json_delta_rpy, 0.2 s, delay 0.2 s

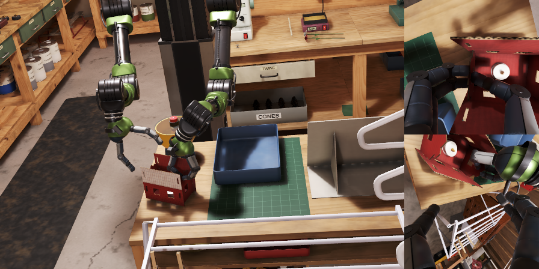R 728 24 205, 15 64 -75, -40 73 55, 110, tips 0 -64 145, 12 63 147, -12 63 147. L 697 130 79, 36 1 -93, -29 -95 -12, 0, tips 0 6 129, 12 -10 127, -12 -7 129. Base. Camera 2152 609 1078, -85 -23 -48, -19 97 -13

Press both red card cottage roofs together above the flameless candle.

{"right": {"position": {"x": -10.1, "y": 0.5, "z": 2.3}, "rotation": {"roll": -6.3, "pitch": -1.5, "yaw": 9.0}, "grip": 0.88}}
